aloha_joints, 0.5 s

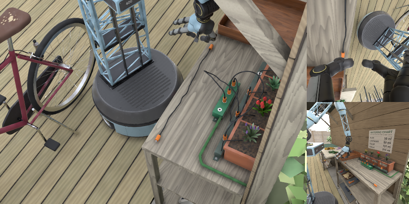R joints -17 34 -4 134 22 28 143, 430 136 121, -26 8 -96, -84 -52 18, 21, tips 0 -23 158, 30 125 157, 0 21 160, -30 125 157. Torso joints 598. Camera 1364 -739 1506, -47 29 -83, 62 78 -8
[-0.304, 0.592, -0.061, 2.333, 0.389, 0.483, 2.488, 0.14, 0.000, -0.023, 0.158, 0.030, 0.125, 0.157, 0.000, 0.021, 0.160, -0.030, 0.125, 0.157, 0.598]

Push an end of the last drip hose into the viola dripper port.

[-0.182, 0.773, 0.128, 2.252, 0.618, 0.359, 2.391, 0.14, 0.000, -0.023, 0.158, 0.030, 0.124, 0.157, 0.000, 0.021, 0.160, -0.030, 0.124, 0.158, 0.598]
